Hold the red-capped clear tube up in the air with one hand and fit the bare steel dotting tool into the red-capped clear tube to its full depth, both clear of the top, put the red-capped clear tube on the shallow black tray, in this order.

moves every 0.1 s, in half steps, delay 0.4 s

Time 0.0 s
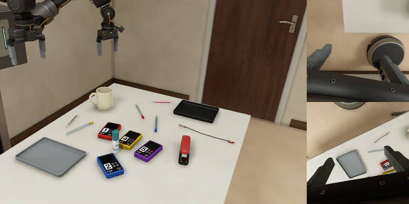C526 R384597524500600500560500580110e318505514 L444621642500600500440500420110e407536690

hold
B504500499
B513500497
B526500495
B539500492
B550500489
B558499487
B564499486
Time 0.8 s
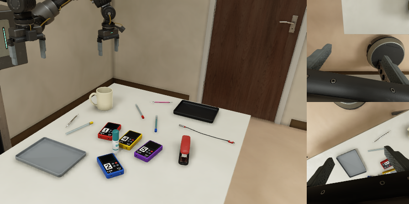C526 R388596520500600500561500579110e321505511 L449621637500600500439500421110e412536686

B566499487
B566499488
L500500500 B562499488
B555499489
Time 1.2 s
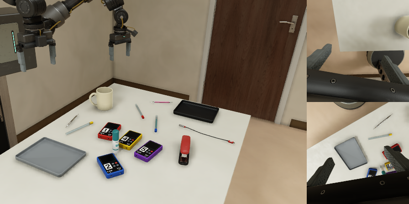C526 R403597503500600500564500577110e336505496 L468621618500600500436500423110e433536667

B548500491
B536500493
B523500495
B510500497
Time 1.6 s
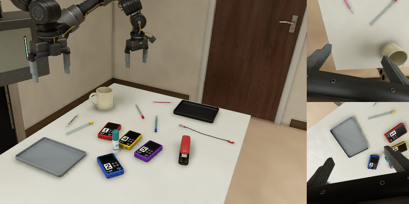C526 R422597480500600500567500575110e353505478 L491621593500600500433500425110e456536646

hold
hold
hold
hold
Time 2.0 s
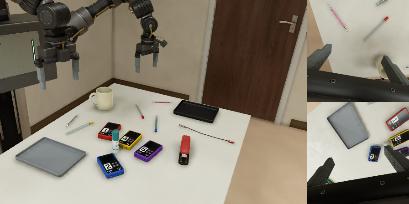C526 R428597474499600500567500574110e360505471 L498622586500600500433500426110e466536637

hold
hold
hold
R495512517502508502460 L496504501498504498460
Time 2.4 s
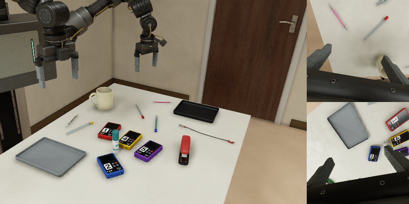C526 R427597474500600500567500574110e360505471 L498621586500600500433500426110e465536637

R494526536505516503460 L494512501495508495460e491506518
R493544556509526505460 L490520502490514491460e483510529
R489552571511532506466 L488524504488516490464e482522539
R487558579512534508500 L486526502488518490500e488540547
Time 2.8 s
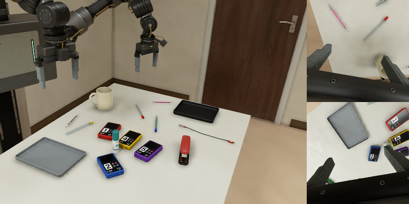C526 R427598476500600500569500573109e361505470 L497621587500600499432500427110e465537638

R489556579512534508500 L486526500488518490500e490550548
R489558579512536508500 L488526500488518490500
R488558577513536506500 L488526498486520490500
R486556575513536504500 L485524496487520492500
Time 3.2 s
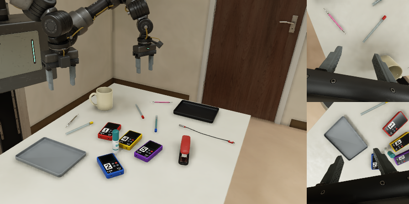C526 R424609490495600508583499555060e366510467 L495627587507599491424499435060e462541645

R486554573513536504500 L485524494487518492500
R486556573513536504500 L485526494488518492500
R488554571512534502500 L487526492488518492500
R487556569514534502500 L487528492487520492500
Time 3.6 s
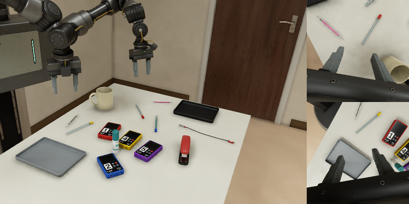C526 R423619504495598517594499535060e374518464 L493631587511598482417499445060e460552654

R485556569514536502500 L487530492487520492500
R486562571514536500500e542552507 L485540494487518494500
R487568569512534500500e543554517 L487548494487516494500
R489570557510528500500 L489552496489514496500
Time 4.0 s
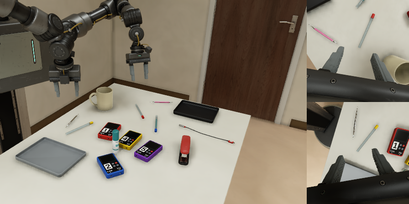C526 R420630519498597526599499511060e382528462 L490637585513595472410499456060e456558660

R493566544508524499500 L493548497493510497500
R495552529506516499500e531558501 L496538499496506499500
R495540519506510499500e523556490 L496528499
R497520509e512538488 L498514498498502498500
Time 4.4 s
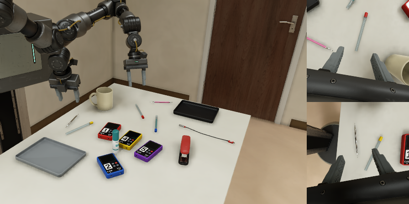C526 R418644532504594534599500488060e391539465 L487646584513592462405500467060e453560663

hold
L500500500500500500500
L498500500
R500500500
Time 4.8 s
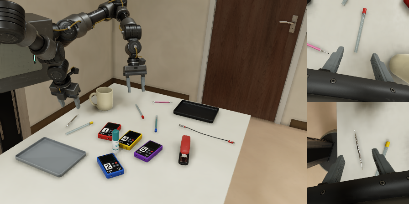C526 R417652537508593537598500480060e396549464 L487652584513590459404500471060e454562663

R500504498500502500470 L503502491500500500471
R497512494 L506508477
R496520490 L513516459
R497528484e506528487 L519522442
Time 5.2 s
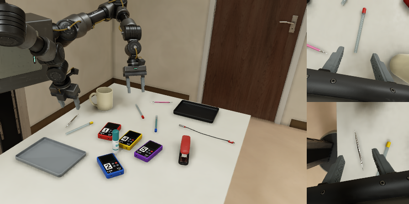C526 R417652537508593537598500480060e396549464 L487652584513591460404500470060e454562663

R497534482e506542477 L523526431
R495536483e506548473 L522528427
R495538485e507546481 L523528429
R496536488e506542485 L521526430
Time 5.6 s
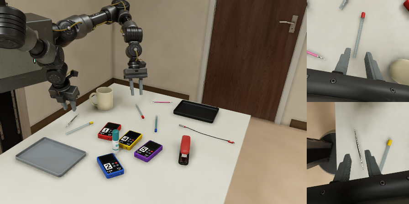C526 R416656535508593537598500479030e397553462 L489655577513591459404500470031e461571660

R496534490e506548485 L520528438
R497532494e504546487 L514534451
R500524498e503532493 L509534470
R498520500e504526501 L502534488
